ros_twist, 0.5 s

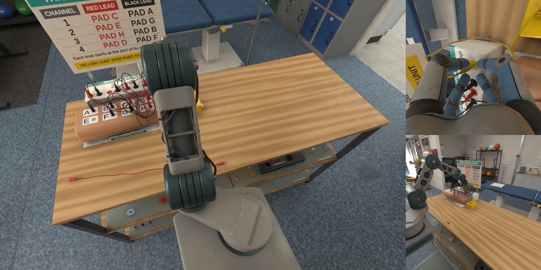R 736 88 947, 61 1 -79, -56 71 -42, 27, tips 0 -24 157, 22 0 157, 0 22 157, -23 0 157. Base. Head -18 56. Camera 8 141 1526, 53 -17 -83, -31 -95 0

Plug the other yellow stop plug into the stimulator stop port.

twist: {linear: {x: 0.009, y: -0.001, z: 0.003}, angular: {x: -0.02, y: 0.08, z: 0.00}}
gripper: {position: 0.030}
thumb: {thumb_x: 0.000, thumb_y: 0.002, thumb_z: 0.000}
index: {index_x: 0.000, index_y: 0.000, index_z: 0.000}
middle: {middle_x: 0.000, middle_y: 0.000, middle_z: 0.000}
ring: {ring_x: 0.003, ring_y: 0.000, ring_z: -0.001}
cmd_vel: {linear: {x: 0.000, y: 0.000}, angular: {z: 0.000}}
head: {pan: 0.00, tilt: 0.00}
